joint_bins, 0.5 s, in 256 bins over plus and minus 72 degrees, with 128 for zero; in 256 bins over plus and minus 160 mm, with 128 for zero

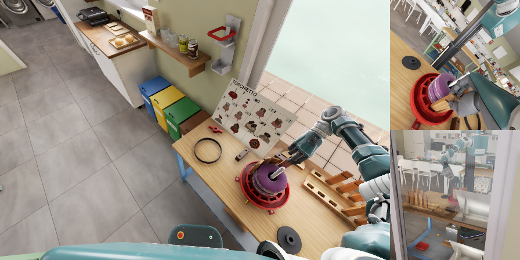R joints 46 55 -52 52 104 -113 -145, 422 -406 218, -8 23 -97, -71 67 21, 5, tips 15 36 124, 24 56 125, 6 56 125, -10 43 56, -22 42 51. Torso joints 870. Base. Camera 126 -2 821, 58 4 -81, 6 -100 0

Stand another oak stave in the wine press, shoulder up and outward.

127 127 128 127 127 129 126 0 128 128 128 128 128 128 128 128 128 128 128 128 128 128 128 128 128 128 128
